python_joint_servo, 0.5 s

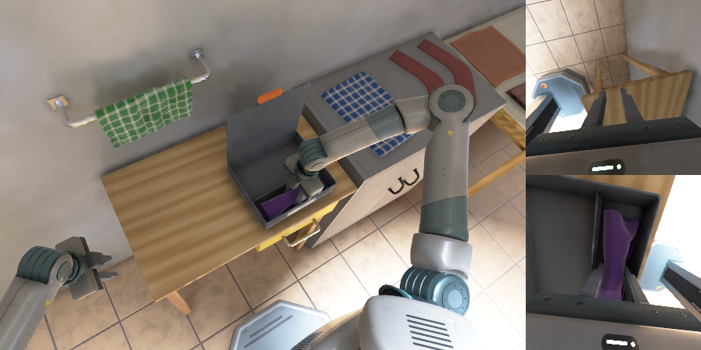R joints 113 42 -125 125 -85 63 -16, 493 -204 24, 0 5 -100, -100 -4 0, 42. L joints 123 69 -122 116 -76 71 -50, 533 366 112, 13 -21 -97, 99 -4 14, 34. Torso joints 650. Base. Camera 200 199 1054, 35 -31 -89, -51 -85 9
right.servo_j([1.980, 0.738, -2.177, 2.175, -1.478, 1.091, -0.286])
right.gripper.move(0.042)
left.servo_j([2.153, 1.197, -2.129, 2.028, -1.329, 1.235, -0.879])
left.gripper.move(0.034)
torso.move(0.650)
base.move(0.000, 0.000, 0.000)

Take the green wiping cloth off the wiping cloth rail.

right.servo_j([2.026, 0.748, -2.148, 2.177, -1.415, 1.131, -0.309])
left.servo_j([2.153, 1.198, -2.129, 2.029, -1.328, 1.235, -0.880])
left.gripper.move(0.044)
